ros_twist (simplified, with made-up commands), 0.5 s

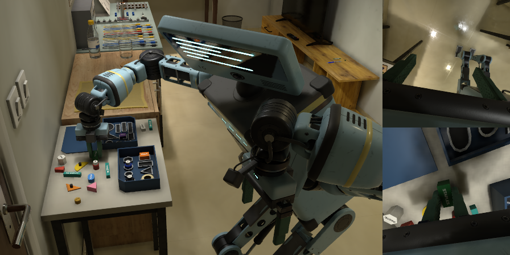R 524 -408 801, 0 0 -100, -95 32 0, 22. L 297 361 1095, 0 0 -100, 0 -100 0, 110. Base. Camera 636 839 1641, -32 -80 -52, -93 37 0

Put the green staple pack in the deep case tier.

right_twist: {linear: {x: 0.000, y: 0.000, z: 0.047}, angular: {x: 0.00, y: 0.00, z: 0.00}}
right_gripper: {position: 0.000}
left_twist: {linear: {x: 0.000, y: 0.000, z: 0.000}, angular: {x: 0.00, y: 0.00, z: 0.00}}
left_gripper: {position: 0.110}
cmd_vel: {linear: {x: 0.000, y: 0.000}, angular: {z: 0.000}}
